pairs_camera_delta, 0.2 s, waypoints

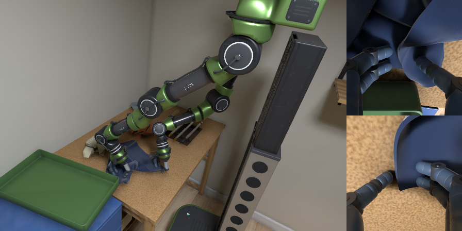R -71 288 1275, -16 81 56, -58 -54 61, 32, tips 0 -25 145, 12 24 147, -12 24 147. L -277 301 1198, -9 85 52, 94 25 -24, 32, tips 0 25 145, 12 -24 147, -12 -24 146. Base. Camera 939, 13 -84 -52

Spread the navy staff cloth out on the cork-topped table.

R: position x=-2 y=+0 z=+2 rotation rx=+0.1 ry=+0.0 rz=+0.0 grip=-10 thumb thumb_x=+0 thumb_y=+5 thumb_z=+0 index index_x=+0 index_y=-5 index_z=+0 middle middle_x=+0 middle_y=-5 middle_z=+0 | L: position x=+2 y=+1 z=+0 grip=-10 thumb thumb_x=+0 thumb_y=-5 thumb_z=+0 index index_x=+0 index_y=+6 index_z=+0 middle middle_x=+0 middle_y=+5 middle_z=+0 | base forward=+0 left=+0 turn_left=+0.0
